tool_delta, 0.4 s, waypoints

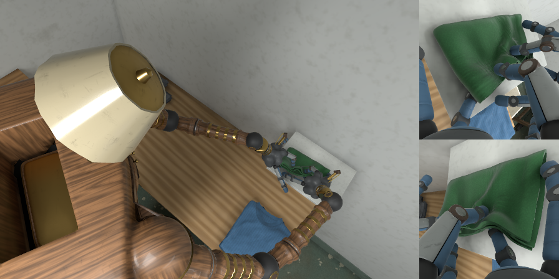R 572 1327 559, 0 70 71, -1 71 -70, 5, tips 0 -15 180, 116 0 177, -4 10 184, -115 0 178. L 477 1317 609, 74 67 -10, 66 -74 -9, 31, tips 0 25 179, 144 0 160, 0 -25 179, -146 0 158. Base. Camera 2520, 5 87 49, 100 -6 0

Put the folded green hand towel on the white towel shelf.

R500500500500500500495t500518490i500500499m504470483r500500500 L498463444500500500500t500500500i503500497m500500500r500500500 B500500500
